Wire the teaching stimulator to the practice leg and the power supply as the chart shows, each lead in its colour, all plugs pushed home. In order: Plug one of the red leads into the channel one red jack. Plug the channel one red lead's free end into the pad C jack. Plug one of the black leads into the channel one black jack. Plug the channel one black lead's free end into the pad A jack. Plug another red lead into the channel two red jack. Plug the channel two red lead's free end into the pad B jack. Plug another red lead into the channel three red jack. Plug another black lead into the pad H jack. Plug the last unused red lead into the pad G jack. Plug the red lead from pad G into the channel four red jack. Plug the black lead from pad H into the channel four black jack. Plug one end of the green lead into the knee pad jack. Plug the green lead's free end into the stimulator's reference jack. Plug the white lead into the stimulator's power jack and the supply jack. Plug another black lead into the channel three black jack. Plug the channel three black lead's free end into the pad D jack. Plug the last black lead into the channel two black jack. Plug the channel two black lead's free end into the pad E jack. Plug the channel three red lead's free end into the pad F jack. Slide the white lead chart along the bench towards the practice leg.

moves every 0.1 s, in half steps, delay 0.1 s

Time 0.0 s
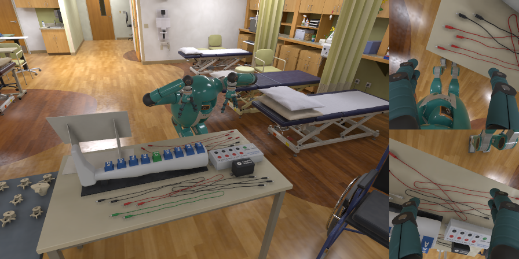C529 R490672611501600500575500566126t500425646i512574647m488574647e424648612 L565672635500600500425500434126t500575645i512426647m488426647e614631689

hold
R500494500 L500494500
R500482500e500486500 L499482502e497488501
R499468502498500499500e499472502 L499466502498500499500e495476502
R499454502e499462502 L499452502e492466503
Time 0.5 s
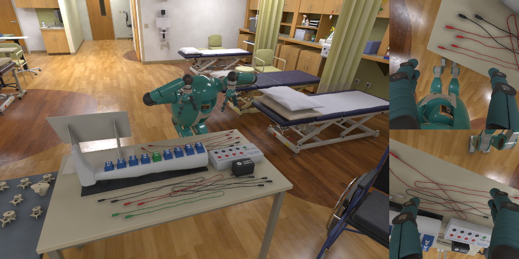C529 R490668611501600499575500566126t500425646i512574647m488574647e424645612 L565668635501600499425500434126t500575645i512426647m488426647e613628689

R499456502e498460504 L499454502e492466503
R500464500e496462505 L500462500e492466503
R500468500500500500500e493462506 L500468500499500497500e491466505
R499462502499500497500e492456509 L498464499e490460507
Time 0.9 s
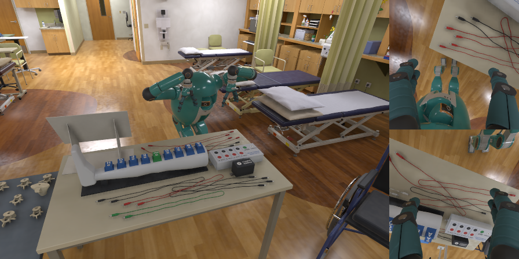C529 R490659611501600499575500566126t500425646i512574647m488574647e424636613 L565658635502600499425500434126t500575645i512426647m488426647e611621690

R499458502e490448513 L497456501e489454510
R499460502e490444513 L499458502e490456513
R499462502e488440517 L501462503e488456512
R500460500498500499500e487432520 L500460500e485454515
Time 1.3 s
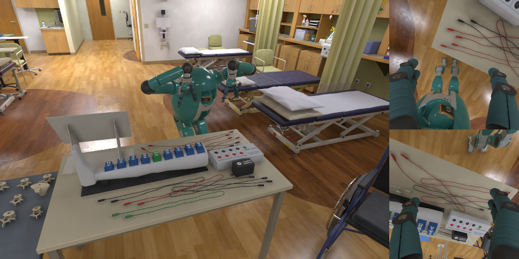C529 R490649612502600499575499566126t500425646i512574647m488574647e421624616 L565649635502600498425501434126t500575645i512426647m488426647e609610693

R500460500e486424527 L500460500e482454516
R501462498500500500500e486414533 L500464500e479456517
R501476498504500502500e486402542 L503480499502500501500e479466517
R503492497504500502500e491408542 L504498495501500503500e484482512
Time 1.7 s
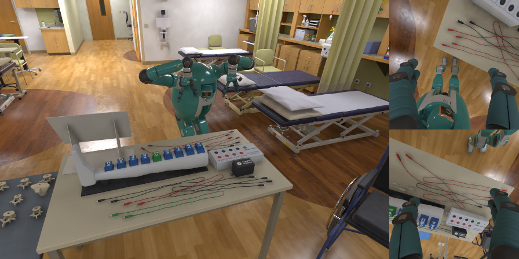C529 R489642611502600499575500566126t500425646i512574647m488574647e419610621 L565642635502600499425501434126t500575645i512426647m488426647e605603695

R503506497 L504510495501500503500
hold
hold
hold
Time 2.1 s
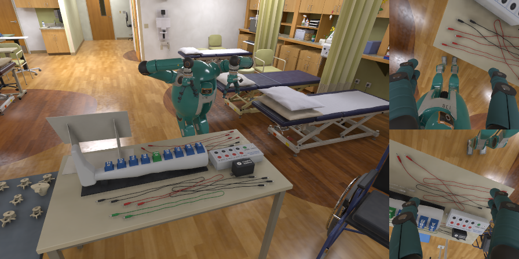C529 R490643611500600501575499566126t500425646i512574647m488574647e418598627 L566644634500600500425500434126t500575645i512426647m488426647e603602697

hold
L499498502500500500500
L500498500
hold
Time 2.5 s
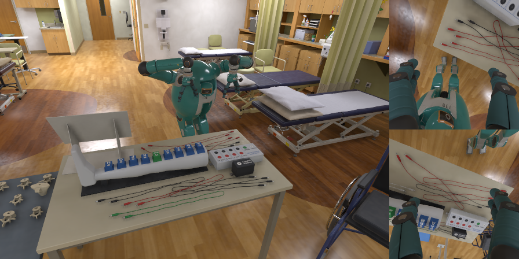C529 R490642611501600500575499566126t500425646i512574647m488574647e418599627 L566643635500600500425500434126t500575645i512426647m488426647e603601697

hold
hold
hold
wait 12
R497474503497502501500t500508500i500492500m500492500 L519502517t500492500i500509500m500509500e521486522
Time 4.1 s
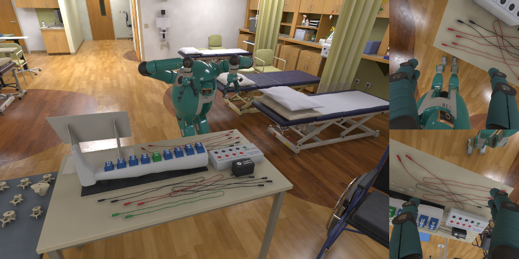C529 R490642611501600500575499566126t500425646i512574647m488574647e418599627 L566643635500600500425500434126t500575645i512426647m488426647e603601697

R494446508495504502500t500512500i500488500m500488500 L543504536t500488500i500512500m500512500e543482543
R493418516490510502500t500511500i500489500m500489500 L567508556t500489500i500511500m500511500
R489398521486514503500t500508499i500490499m500490499 L583516569t500491500i500511500m500511500
R479386523484516502500t500507500i500489500m500489500 L595524578t500493500i500511500m500511500
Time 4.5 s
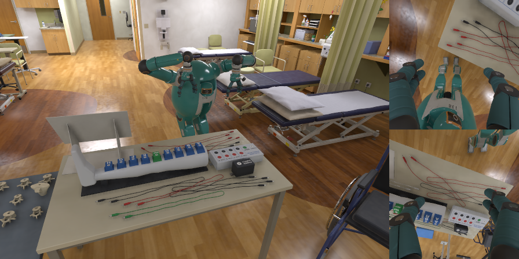C529 R489632612500600496577503563109t500436646i512562647m488562647e419595629 L574644642501600500425500434109t500564646i512438647m488438647e612599705

R472384525481518503500t500506500i500489500m500489500 L596526579t500494500i500511500m500511500
R465396524481518503500t500506500i500488500m500488500e499452548 L588524573t500494500i500511500m500511500
R462412523482518501500t500507500i500489496m500489496e488450567 L578522567t500494499i500511496m500511496
R454426519482518501500t500508500i500489491m500489491e479454583 L571524562t500493500i500511492m500511492
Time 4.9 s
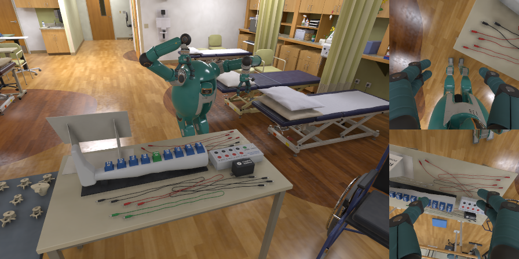C529 R483607617498598483585511552088t500444646i512549647m488549647e419585636 L594649658500600499425500434088t500556646i512451647m488451647e627604725

R440444517483516499500t500508500i500487485m500487485e466468592 L567524557t500492500i500513485m500513485
R429462513483516499500t500509496i500489488m500488488e459488589 L567528556t500491496i500511487m500511487
R426486500483516499500t500509493i500489493m500489493e456514566 L569528556t500491493i500510492m500510492
R429526478483516499500t500509490i500490498m500490498e451544531 L575534563500498500500t500491490i500510498m500510498
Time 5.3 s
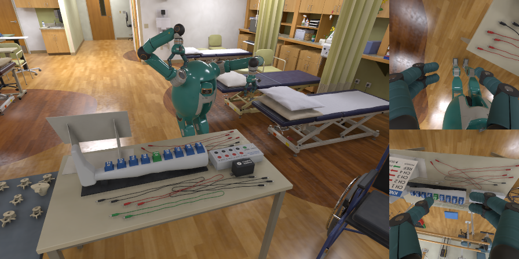C529 R470594621496595470591516539061t500454645i512532633m488532633e412579655 L609655671500600500425500434061t500546645i512468633m488468633e634608741

R440558458481516498500t500512487i500488499m500488499e449560517 L581540568t500488487i500512499m500512499
R466576444481514498500t500510490i500494499m500494499e462548516 L585548570t500489491i500505500m500505500
R490580439486514498500t500508495i500495500m500495500e479532508 L586558573t500492495i500505500m500505500
R504568445489510500500t500506499i500497500e490522493 L581568568t500494498i500504500m500504500
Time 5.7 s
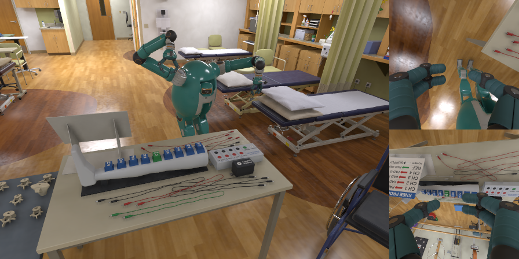C529 R458605612494591459595518526034t500469631i512520631m488520631e402589661 L627663686500600499425499433035t500531631i512479631m488479631e637612761

R508548458491506500500t500505500m500498500e496512489 L573566558t500495500
R506526476496502500500t500508500 L555558544501500498500t500492500i500502500m500502500
L535546530
Rt500505500 L515524515t500495500
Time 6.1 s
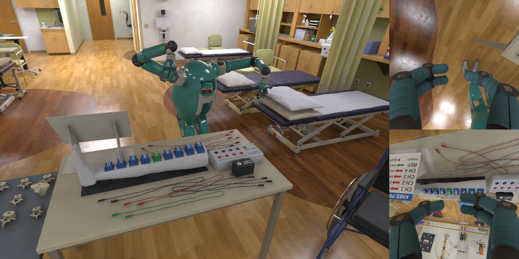C529 R458615603492588454596519520025t500476630i512517631m488518631e400592659 L642677699500600500425500433024t500524630i512483631m488483631e637616774

Rt500501499i500498499m500498499 L505506504t500500499i500501499m500501499
Rt500502498i500496499m500496499 Lt500498498i500503498m500503498
Rt500501500i500499500m500499500 Lt500500499i500501500m500501500
R503502497500498500500i500501501m500501501 Lt500499501i500499501m500499501
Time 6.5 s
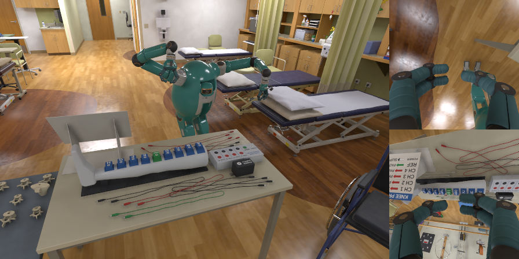C529 R458616603492588454596519520017t500481628i512515630m488515630e400592659 L644681701500600500425500433018t500519628i512484629m488484629e636616775

R519510486503492497500i500502501 Lt500499501
R538522473508484497500
R557536459512474497500i500501500m500501500
R575546452515468496500
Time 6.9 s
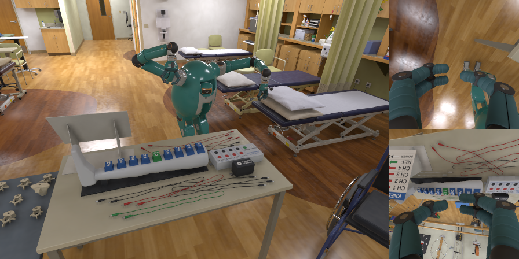C529 R463618600496590456595517526018t500481630i512516631m488517631e402593655 L644680701500600500425500433018t500519629i512483631m488483631e636616775

R587552455517466496500
R596558459517464496500
R600562467514462497500
R600564476514464497500
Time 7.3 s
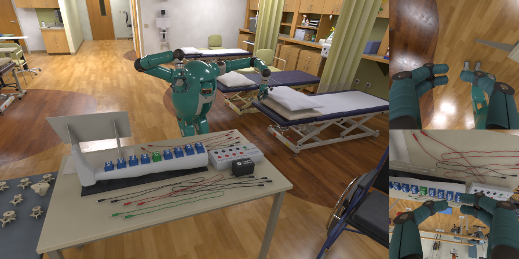C529 R482629591508595469585510551019t500481629i512517631m488517631e411597635 L644680701500600500425500433018t500518629i512483631m488483631e636616775

R601564483513464499500
R602568490511464500500
R603570499511464500500
R602570507510466502500e578550440
